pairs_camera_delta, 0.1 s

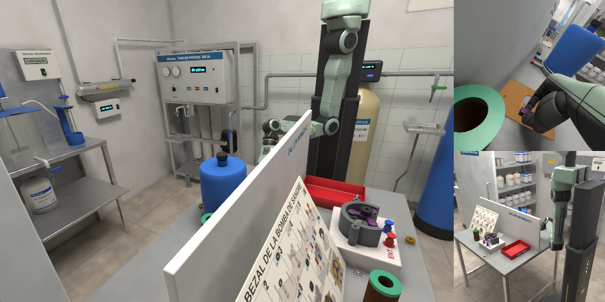R 219 138 1069, 19 93 30, -50 36 -79, 0, tips 19 43 148, 22 69 150, 8 53 83, -13 49 74. Base. Camera 576, -5 -92 -38

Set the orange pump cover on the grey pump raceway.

position x=+0 y=+0 z=+0 rotation rx=+0.1 ry=+0.0 rz=+0.0 thumb thumb_x=+6 thumb_y=+39 thumb_z=-19 index index_x=+8 index_y=-38 index_z=-21 middle middle_x=+0 middle_y=+0 middle_z=-3 ring ring_x=+0 ring_y=+0 ring_z=-2
